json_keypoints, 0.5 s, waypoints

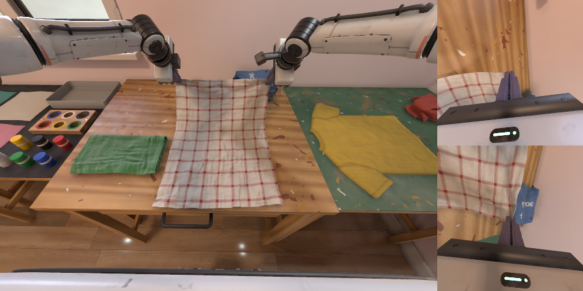R 740 -189 983, 66 -1 -75, 75 1 66, 2. L 748 175 985, 66 0 -76, 76 0 66, 2. Base. Camera 147 1 1303, 63 1 -77, 1 -100 0
{"right": {"points": [661.2, -188.1, 1073.5, 731.8, -188.9, 975.9, 748.3, -188.7, 990.3]}, "left": {"points": [669.8, 175.1, 1075.2, 756.7, 175.1, 991.8, 740.2, 175.1, 977.4]}, "base": [0.0, 0.0, 0.000]}

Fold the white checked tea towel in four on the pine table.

{"right": {"points": [605.8, -186.5, 1127.6, 669.4, -187.2, 1025.3, 686.4, -186.8, 1038.1]}, "left": {"points": [611.5, 176.8, 1128.0, 693.6, 176.6, 1039.6, 673.8, 176.6, 1024.7]}}
